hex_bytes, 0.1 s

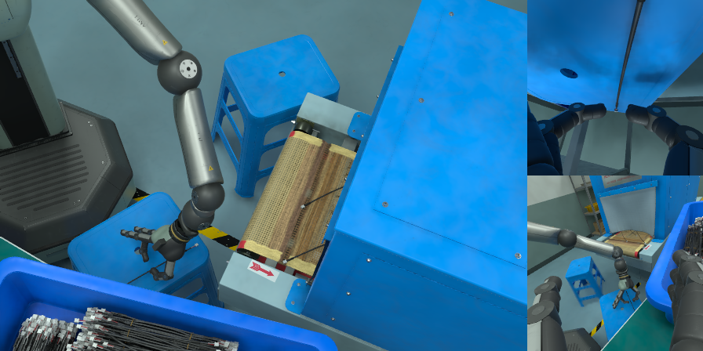R -462 1048 447, 91 20 36, 33 16 -93, 126, tips 0 -75 145, 23 74 147, 0 74 147, -23 74 147. L -189 1542 562, -55 78 -28, 55 9 -83, 20, tips 0 21 129, 23 -103 129, 0 -17 130, -23 -103 129. Camera 2035, 6 88 48, 100 -7 0

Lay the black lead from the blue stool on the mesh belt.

80080080080080080000080080080080080080080080080080080080083B80984D800800800DE28008008008008008008008127F9800800800
